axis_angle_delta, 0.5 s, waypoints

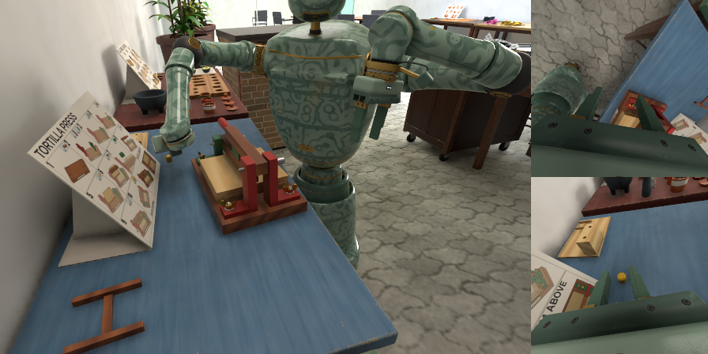R 533 -315 67, -37 -78 -51, -90 43 1, 33. L 457 298 212, 18 -6 -98, 93 -32 20, 60. Base. Camera 1099 480 483, -70 -50 -51, -57 82 -3

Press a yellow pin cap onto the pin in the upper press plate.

right position: -0.1 -0.4 -0.8; rotation: -0.52 -0.33 0.79 0.4
left position: 0.0 -0.1 0.1; rotation: -0.76 -0.62 -0.20 0.1
base: 0.0 0.0 0.0
